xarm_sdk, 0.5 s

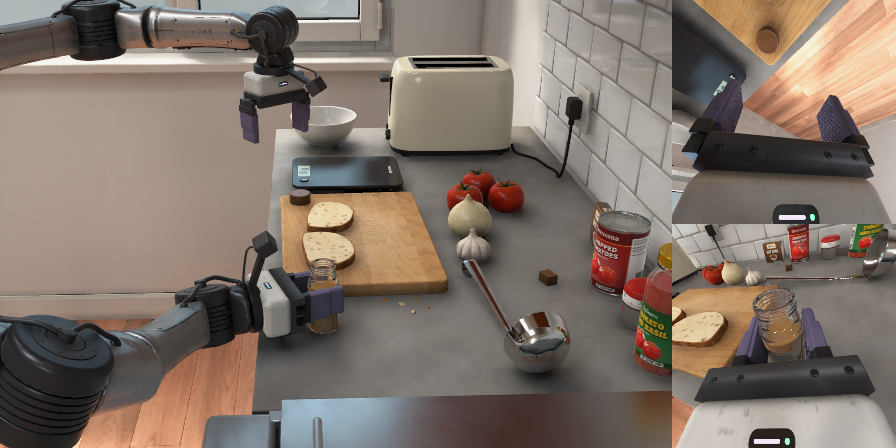R 666 -31 965, 97 25 0, 25 -97 0, 42. L 626 375 1073, 0 0 -100, -87 -49 0, 94. Base. Camera 540 -1011 1516, 13 90 -41, 99 -14 0
right.set_servo_cartesian([665.7, -30.6, 964.8, 180.0, -89.9, 14.4])
right.set_gripper_position(379)
left.set_servo_cartesian([626.0, 374.9, 1073.0, -179.8, -0.1, -60.5])
left.set_gripper_position(847)
base.move(0.0, 0.0, 0.0)

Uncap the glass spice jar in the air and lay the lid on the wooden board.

right.set_gripper_position(596)
left.set_servo_cartesian([626.0, 374.9, 1072.9, -179.8, 0.0, -60.5])
base.move(0.0, -0.1, 0.0)
